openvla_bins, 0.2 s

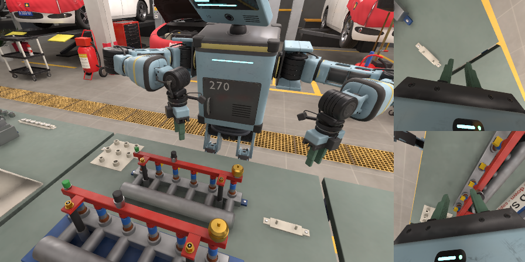R -66 6 781, 0 85 53, 35 49 -80, 50. L 393 101 688, -1 84 54, 93 -18 31, 28. Base. Camera 1486, 0 -84 -54

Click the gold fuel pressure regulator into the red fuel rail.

96 123 152 128 128 128 115 128 128 128 128 128 128 65 128 128 128
